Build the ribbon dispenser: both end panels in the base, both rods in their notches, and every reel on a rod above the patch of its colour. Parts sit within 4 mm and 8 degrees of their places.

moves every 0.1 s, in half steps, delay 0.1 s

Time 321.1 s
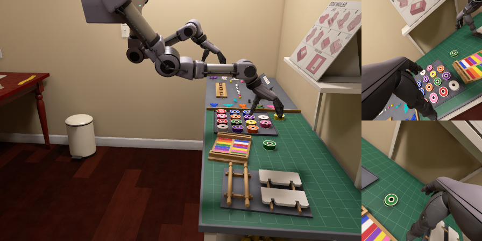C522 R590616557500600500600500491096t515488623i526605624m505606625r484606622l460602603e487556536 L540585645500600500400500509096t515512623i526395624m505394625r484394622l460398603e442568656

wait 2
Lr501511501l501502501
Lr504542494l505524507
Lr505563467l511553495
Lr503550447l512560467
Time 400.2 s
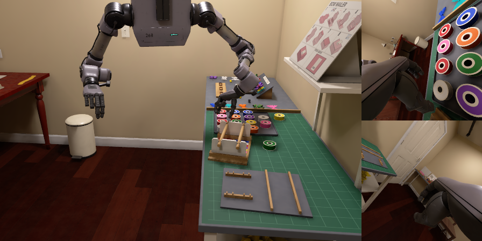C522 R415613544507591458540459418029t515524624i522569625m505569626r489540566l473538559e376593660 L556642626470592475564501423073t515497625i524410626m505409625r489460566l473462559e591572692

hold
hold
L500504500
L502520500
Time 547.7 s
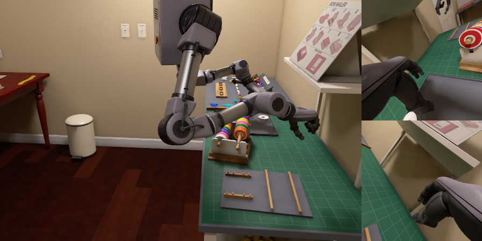C522 R611613499542591507582459540029t515524624i522569625m505569626r489540566l473538559e495593461 L603639638508598480435520573073t515497624i525409625m505409626r489460566l473462559e507601647

L534510548534512480500
L536508548534512478500
L536512546534512480500
L534520546532510480500
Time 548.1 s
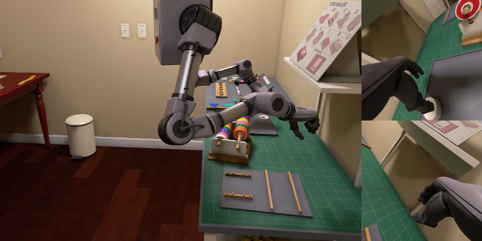C522 R611613499542591507582459540029t515524624i522569625m505569626r489540566l473538559e495593461 L610640648520598500443512581073t515497624i525409625m505409626r489460566l473462559e512600646

L529532541528510483500
L517546526519506488500
L507550509509502495500
L500536500
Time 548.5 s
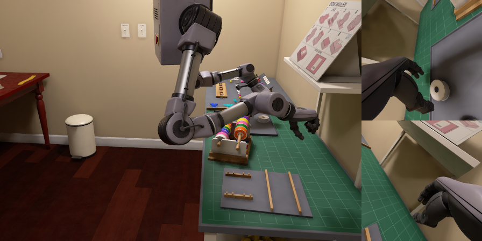C522 R611613499542591507582459540029t515524624i522569625m505569626r489540566l473538559e495593461 L617647658534592518451501587073t515497624i525409625m505409626r489460566l473462559e516600645

hold
hold
hold
L500520500
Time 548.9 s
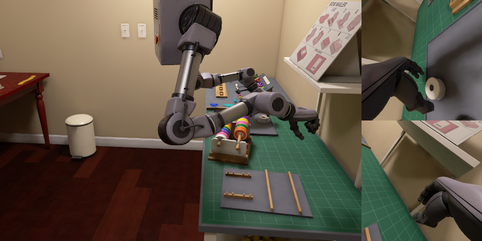C522 R611613499542591507582459540029t515524624i522569625m505569626r489540566l473538559e495593461 L617651658534592520450500587073t515497624i525409625m505409626r489460566l473462559e516601643

L502540500t500498500i500502500m500501500
L502548500t500495500i499505500m500505500
L502542500t500491500i499508500m500508500
L500528500t500489500i499510500m500510500
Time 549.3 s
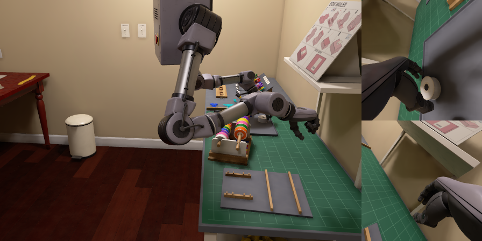C522 R611613499542591507582459540029t515524624i522569625m505569626r489540566l473538559e495593461 L617657658534592520450500587070t515496624i524411625m505411626r489460566l473462559e518601642

Lt500489500i499511500m500511500
Lt500498500i500501500m500502499
Lt501493500i500502500m500502499r500499499l500500499
Lt501486498i500504499m500504498r500500497l500500497
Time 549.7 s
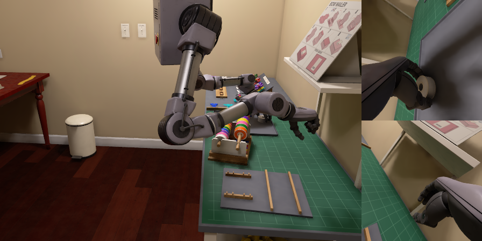C522 R611613499542591507582459540029t515524624i522569625m505569626r489540566l473538559e495593461 L618661658534592520450500587054t515488625i523420626m505420626r489460566l473462559e518601641

Li500506500m500506499
L500494500t501485498i499509499m500508498r500500497l500500498
L500470500r500500497l500500498
L498442498498500500500l500500498
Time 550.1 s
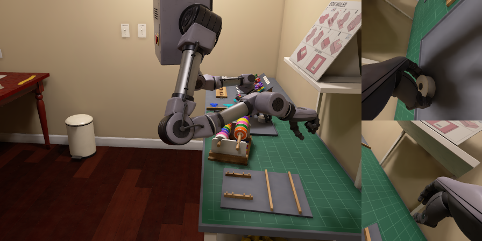C522 R611613499542591507582459540029t515524624i522569625m505569626r489540566l473538559e495593461 L617661658534592520450500587052t515486624i524419625m505419625r489460563l473462556e518601641

L486424483491498505500m500508499r500500497l500500498
L469420461483494510500
L455438441476492515500r500499497l500499498
L443462428470490518500
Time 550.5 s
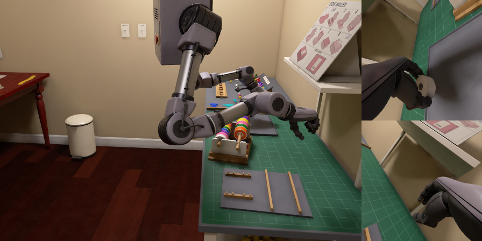C522 R611613499542591507582459540029t515524624i522569625m505569626r489540566l473538559e495593461 L615646654531594515449503586052t515486624i524420625m505420625r489460559l473462554e514601644

L441476424466490520500
L443478426466488520500r500499499l500499499
L448478432464488520500
L450480435464488520500
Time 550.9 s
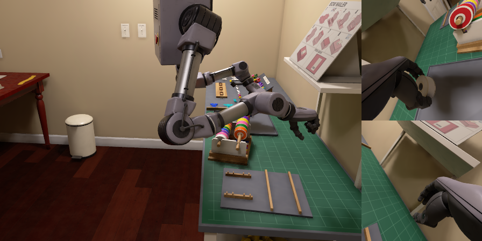C522 R611613499542591507582459540029t515524624i522569625m505569626r489540566l473538559e495593461 L602640639518598496441514580052t515486624i524420625m505420625r488459557l473461552e504603642

L455482445466488520500r500499499l500499499
L460484448466488520500
L464488454464490520500
L467490459466490520500
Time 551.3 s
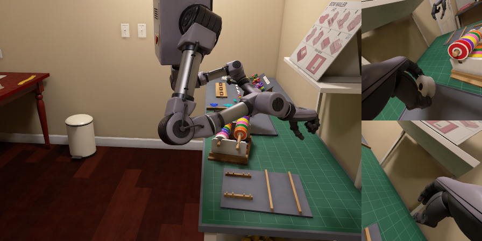C522 R611613499542591507582459540029t515524624i522569625m505569626r489540566l473538559e495593461 L592636626506596474432523570052t515486624i524420625m505420625r488457556l472460551e496603642

L472490467466488520500
L474492471466488520500
L479494476466488520500
L484496482466488520500
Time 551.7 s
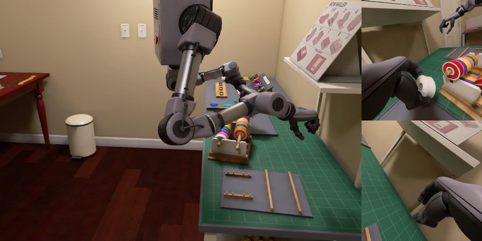C522 R611613499542591507582459540029t515524624i522569625m505569626r489540566l473538559e495593461 L586633618495587451423528558052t515486624i524420625m505420625r488457556l472460551e491602644

L486498485466490520500
L489498489466490520500
L491500491468488520500
L491500491470488518500
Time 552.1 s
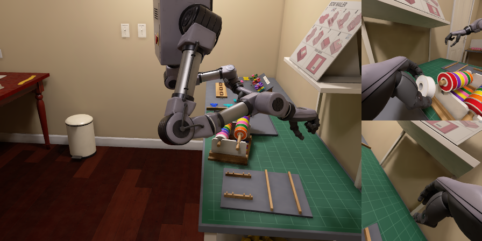C522 R611613499542591507582459540029t515524624i522569625m505569626r489540566l473538559e495593461 L583632614489574434416529546052t515486624i524420625m505420625r488457556l472460551e489601647

L491502491476490515500
L493500493481494510500
hold
L500498500496498502500
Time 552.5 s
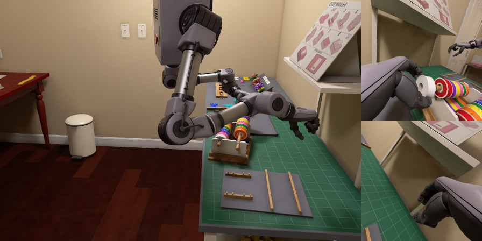C522 R611613499542591507582459540029t515524624i522569625m505569626r489540566l473538559e495593461 L581632611486557419409526533052t515486624i524420625m505420625r488457556l472460551e487600648

hold
L500500500
hold
hold
hold
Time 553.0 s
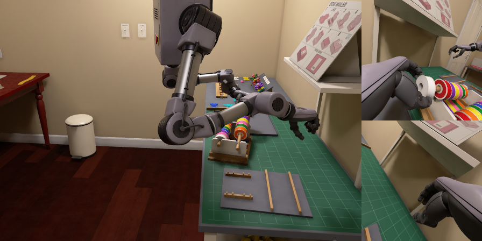C522 R611613499542591507582459540029t515524624i522569625m505569626r489540566l473538559e495593461 L581632611486555418409525532052t515486624i524420625m505420625r488457556l472460551e487600649

L500500498
hold
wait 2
L494506483500502500500
L488510465498502500500
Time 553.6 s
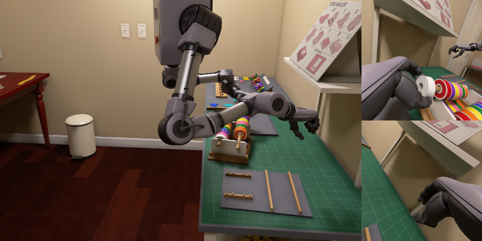C522 R611613499542591507582459540029t515524624i522569625m505569626r489540566l473538559e495593461 L581632611486555418409525532052t515486624i524420625m505420625r488457556l472460551e486600648

L487510459
L490506469
L491506475
L491504475
